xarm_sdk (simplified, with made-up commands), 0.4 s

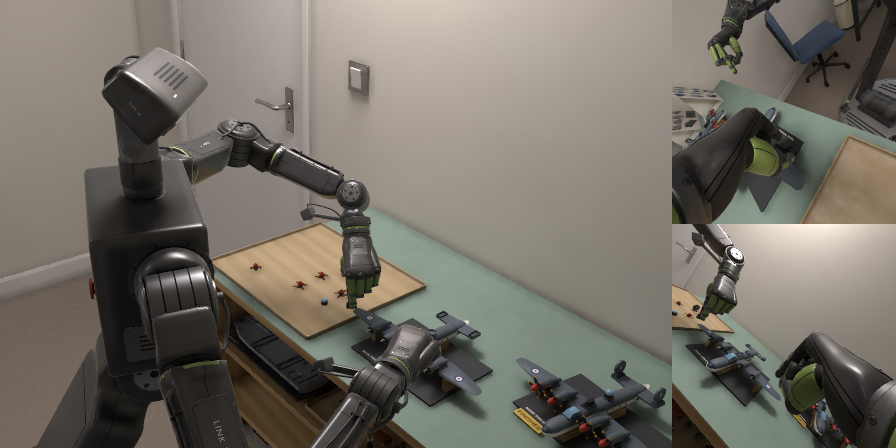R 440 -135 158, 45 47 -76, 55 53 65, 0, tips 21 44 80, 18 48 124, 6 44 74, -10 40 66, -22 38 59. L 434 171 96, -2 -3 -100, 17 98 -4, 0, tips 15 -36 124, 16 -56 125, 7 -45 63, -10 -42 56, -22 -42 51. Base. Camera -28 -1123 969, 28 85 -45, 95 -31 1
right.set_servo_cartesian([440.2, -134.7, 158.2, 139.7, -0.8, 135.0])
right.set_gripper_position(0)
right.move_thumb(20.8, 44.2, 80.4)
right.move_index(17.7, 47.5, 124.5)
right.move_middle(5.9, 43.8, 74.3)
right.move_ring(-9.7, 40.0, 66.4)
right.move_little(-22.4, 38.4, 59.3)
left.set_servo_cartesian([434.0, 171.4, 95.9, -177.9, -0.5, 170.1])
left.set_gripper_position(0)
left.move_thumb(15.0, -36.2, 124.1)
left.move_index(16.1, -56.2, 125.1)
left.move_middle(6.7, -44.8, 63.2)
left.move_ring(-10.4, -41.9, 56.1)
left.move_little(-22.0, -41.9, 50.5)
base.move(0.0, 0.0, 0.0)

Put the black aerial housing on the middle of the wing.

right.set_servo_cartesian([440.0, -135.0, 158.6, 139.6, -0.9, 135.0])
right.move_thumb(20.7, 44.3, 80.5)
right.move_index(17.1, 47.4, 124.6)
right.move_middle(6.1, 43.9, 75.1)
right.move_ring(-9.7, 40.0, 66.3)
right.move_little(-22.4, 38.4, 59.2)
left.set_servo_cartesian([502.0, 79.5, 95.9, -177.6, 0.3, 194.5])
left.move_thumb(16.1, -47.0, 120.8)
left.move_index(17.8, -45.6, 121.1)
left.move_middle(6.7, -44.3, 63.7)
left.move_ring(-10.1, -41.7, 56.4)
left.move_little(-21.6, -41.9, 50.4)
base.move(0.0, -0.1, 0.0)
